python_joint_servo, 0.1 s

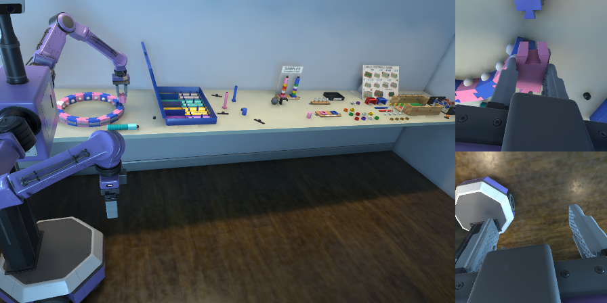R joints 103 103 96 117 43 139 142, 349 -481 250, 0 0 -100, 0 -100 0, 94. L joints 160 47 -26 94 -22 -58 90, 407 573 116, 0 0 -100, 100 8 0, 34. Torso joints 689. Base. Camera 387 -1194 937, 33 76 -56, 94 -31 14
right.servo_j([1.806, 1.790, 1.673, 2.037, 0.753, 2.422, 2.477])
right.gripper.move(0.094)
left.servo_j([2.796, 0.815, -0.458, 1.639, -0.383, -1.010, 1.577])
left.gripper.move(0.034)
torso.move(0.689)
base.move(0.000, 0.000, 0.000)

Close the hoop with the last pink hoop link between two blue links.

right.servo_j([1.806, 1.790, 1.672, 2.036, 0.753, 2.420, 2.478])
left.servo_j([2.796, 0.805, -0.534, 1.590, -0.313, -1.009, 1.487])
left.gripper.move(0.000)
